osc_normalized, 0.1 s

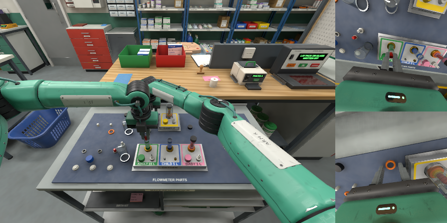R 722 98 33, -3 0 -100, -1 -100 0, 42. L 486 93 137, 1 0 -100, -1 -100 0, 11. Base. Head 0 41. Camera 141 2 578, 75 0 -66, 0 -100 0

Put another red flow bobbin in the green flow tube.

[0.000, 0.000, 0.000, 0.000, 0.000, 0.000, 0.23, 0.000, 0.000, 0.000, 0.000, 0.000, 0.000, 0.86, 0.000, 0.000, 0.000, 0.000, 0.000]
